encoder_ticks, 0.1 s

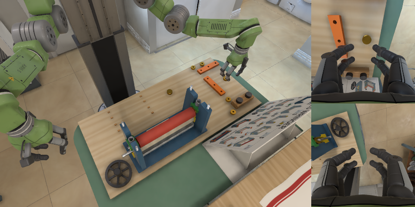R joints 20 0 94 18 123 145 -156, 516 -356 264, 0 0 -100, -20 -98 0, 33, tips 18 -25 147, 18 24 146, -18 24 147, -18 -24 146. L joints 34 8 37 57 137 126 12, 482 463 77, 3 -1 -100, -1 100 -1, 44, tips 19 30 147, 18 -30 147, -18 -30 147, -18 30 147. Torso joints 834. Base. Camera 851 -181 800, -48 26 -83, 51 86 -3
2279,2045,3118,2247,3445,3695,269,33,18,-25,147,18,24,146,-18,24,147,-18,-24,146,2440,2141,2470,2695,3609,3480,2184,44,19,30,147,18,-30,147,-18,-30,147,-18,30,147,834,0,0,2048

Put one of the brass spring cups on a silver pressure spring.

2279,2045,3118,2247,3444,3695,269,32,18,-24,147,18,24,147,-18,25,147,-18,-24,147,2451,2170,2440,2666,3613,3452,2187,44,19,30,147,18,-30,147,-18,-30,147,-18,30,147,834,0,0,2048
